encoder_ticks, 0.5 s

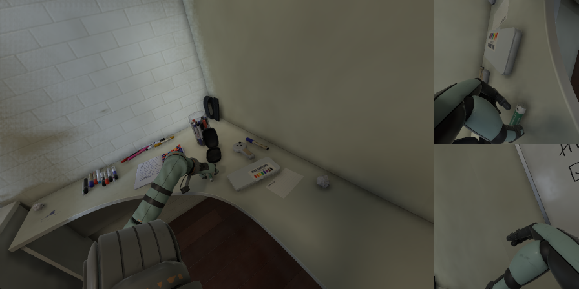R joints 48 48 -1 139 -135 62 -111, 461 -75 335, 3 97 -24, 96 4 28, 81, tips 13 -10 103, 18 89 104, 3 90 105. L joints -16 36 52 118 81 -83 -23, 321 597 19, 11 45 -89, -96 27 2, 18, tips 12 -18 104, 13 -60 105, 5 -37 62. Torso joints 133. Camera 187 80 507, 31 78 -55, 83 -50 -24
2591,2590,2039,3624,517,2751,790,81,13,-10,103,18,89,104,3,90,105,1871,2456,2642,3391,2972,1100,1786,18,12,-18,104,13,-60,105,5,-37,62,133

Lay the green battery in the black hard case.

2592,2590,2037,3623,516,2751,790,81,13,-10,103,18,89,104,3,90,105,1876,2446,2632,3378,2963,1112,1768,4,14,-31,103,14,-51,104,5,-37,59,133
